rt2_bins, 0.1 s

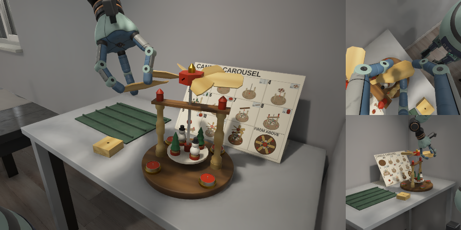R 299 -54 277, -21 -53 -82, -35 82 -45, 47, tips 0 -33 146, 26 15 146, -28 16 146. Base. Camera -17 -358 399, 77 50 -40, 55 -84 1

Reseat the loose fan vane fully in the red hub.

0 135 126 128 128 128 128 197 128 128 128 128 128 128 128 128 128 128 128 128
